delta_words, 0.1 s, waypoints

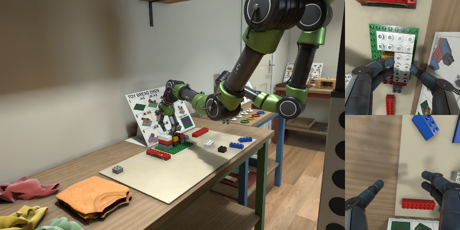R 291 416 1420, 0 100 -1, -48 -1 -88, 74, tips 0 -46 146, 12 45 147, -12 45 147. L -39 431 1294, 4 100 -4, -75 6 65, 26, tips 0 21 144, 12 -22 146, -12 -22 146. Base. Camera 1317, -1 26 97, 100 4 0

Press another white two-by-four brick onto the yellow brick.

R right 0 tipaway 0 open 1t500500500i500501500m500500500 L right 1 down 1 tipaway 0 close 1t500501500i500499500m500499500 B500500500
